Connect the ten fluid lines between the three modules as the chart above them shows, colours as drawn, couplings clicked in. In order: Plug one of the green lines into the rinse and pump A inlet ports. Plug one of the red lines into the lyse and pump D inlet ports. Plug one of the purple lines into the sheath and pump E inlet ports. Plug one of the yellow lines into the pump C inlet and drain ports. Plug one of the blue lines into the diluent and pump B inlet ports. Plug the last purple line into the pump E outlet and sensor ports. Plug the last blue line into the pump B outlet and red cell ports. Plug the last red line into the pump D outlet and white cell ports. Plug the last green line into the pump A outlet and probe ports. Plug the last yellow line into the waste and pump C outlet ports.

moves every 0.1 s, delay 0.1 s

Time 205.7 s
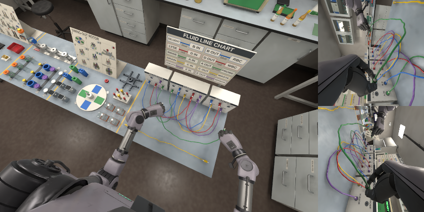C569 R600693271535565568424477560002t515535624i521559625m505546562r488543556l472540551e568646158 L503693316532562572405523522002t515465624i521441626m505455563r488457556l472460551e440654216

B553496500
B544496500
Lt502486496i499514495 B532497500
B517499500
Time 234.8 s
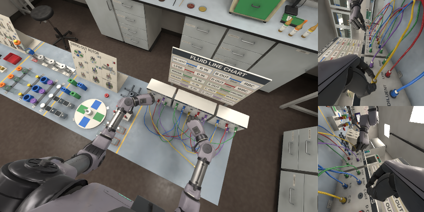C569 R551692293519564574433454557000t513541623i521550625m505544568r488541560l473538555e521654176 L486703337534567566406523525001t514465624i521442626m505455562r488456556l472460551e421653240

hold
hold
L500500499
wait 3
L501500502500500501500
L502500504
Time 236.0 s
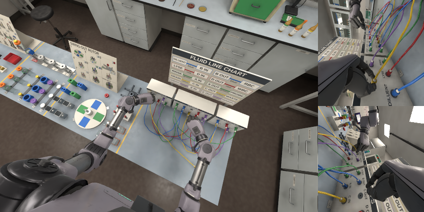C569 R551692293519564574433454558000t513541623i521550625m505544568r488541560l473538555e521654176 L487703339533567566406522525001t514465624i521442626m505455562r488456556l472460551e423653241

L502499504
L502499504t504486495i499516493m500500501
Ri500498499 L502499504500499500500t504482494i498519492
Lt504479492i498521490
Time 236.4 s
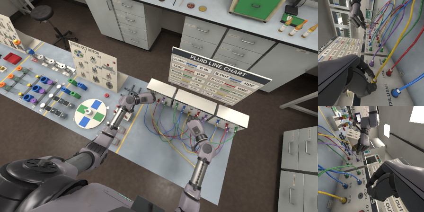C569 R551693293519564574433454558000t513541623i521551625m505544568r488541560l473538555e521654176 L488703340533567566406522525001t515465624i521442626m505455562r488456556l472460551e423653243

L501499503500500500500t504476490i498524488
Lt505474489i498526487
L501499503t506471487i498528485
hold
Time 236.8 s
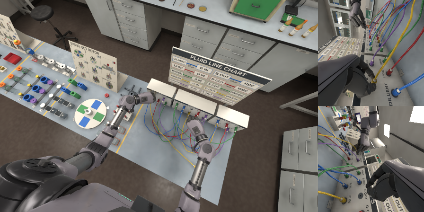C569 R551693293519564574433454558000t513541623i521551625m505544568r488541560l473538555e521654176 L488703340533568566406522524000t514464624i521443625m505455563r488456556l472460551e424653243

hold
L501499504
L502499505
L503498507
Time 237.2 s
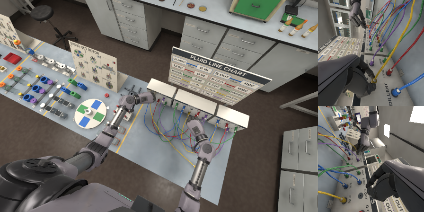C569 R551693293519564574433454558000t513541623i521551625m505544568r488541560l473538555e521654176 L488703340533568566406522524000t513464623i521443625m505455563r488456556l472460551e424653243

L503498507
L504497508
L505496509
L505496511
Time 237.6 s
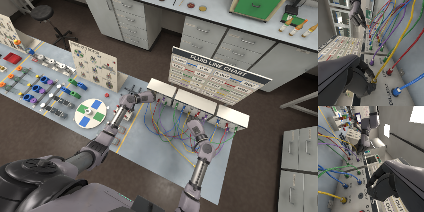C570 R551693293519564574433454558000t513541623i521551625m505544568r488541560l473538555e521654176 L488703341533568565405522524000t514464623i521443625m505455563r488456556l472460551e425652244

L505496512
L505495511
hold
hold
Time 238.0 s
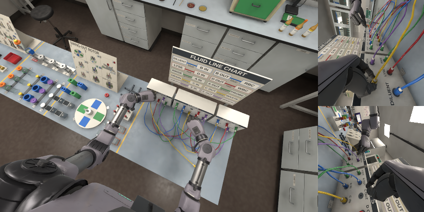C570 R551693293519564574433454558000t513541623i521551625m505544568r488541560l473538555e521654176 L489703342533568565405522524000t514464624i521443625m505455563r488456556l472460551e425652245

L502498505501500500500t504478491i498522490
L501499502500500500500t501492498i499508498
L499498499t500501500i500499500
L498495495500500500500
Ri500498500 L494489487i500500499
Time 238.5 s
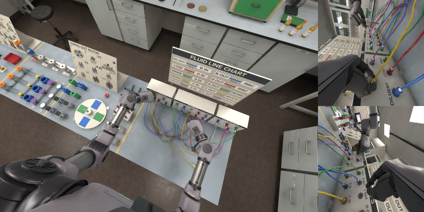C569 R551692293519564574433454557000t513541623i521551625m505544568r488541560l473538555e521654176 L488703341532569565405522524003t514466624i521441626m505455563r488456556l472460551e424653244

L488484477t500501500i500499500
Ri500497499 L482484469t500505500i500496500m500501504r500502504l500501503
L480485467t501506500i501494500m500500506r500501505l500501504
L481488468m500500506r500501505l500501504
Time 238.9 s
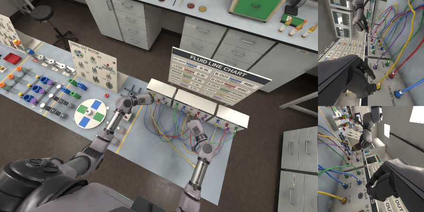C569 R551693293519564574433453557000t513541623i521550626m505544568r488541560l473538555e521654176 L484697333532569565405521524004t514467624i522440625m505455564r488457556l472460551e418653236

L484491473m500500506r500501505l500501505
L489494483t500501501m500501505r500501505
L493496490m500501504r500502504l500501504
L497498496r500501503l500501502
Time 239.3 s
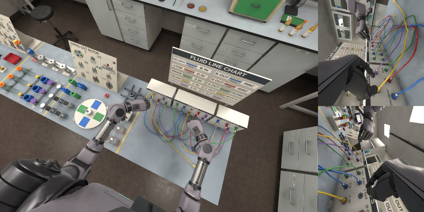C569 R551693293519564574433453557000t513541623i521550625m505544568r488541560l473538555e521654176 L476693322532569565405521524011t515471624i522435625m505456572r489459564l473462558e406650225

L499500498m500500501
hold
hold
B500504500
